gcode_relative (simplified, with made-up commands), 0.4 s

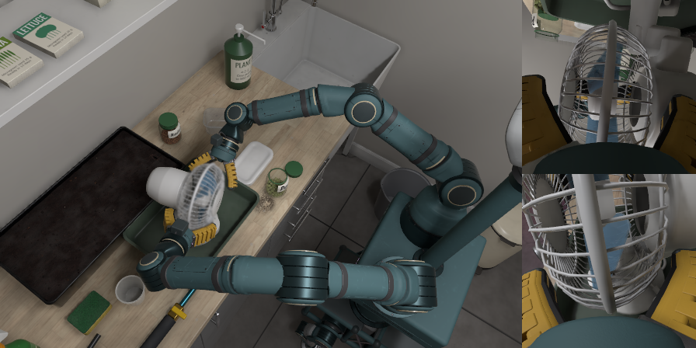R 637 213 181, -15 87 -46, 98 20 6, 83. L 604 338 179, 23 -88 -42, 97 25 2, 83. Camera 248 665 1145, 25 -48 -84, -83 -56 7

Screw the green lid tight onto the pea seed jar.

T1 G91 G1 X1.9 Y-12.6 Z6.4 A0.0 B0.0 C0.0 S87.2
T2 G91 G1 X-3.1 Y13.2 Z6.5 A0.0 B0.0 C0.0 S87.2
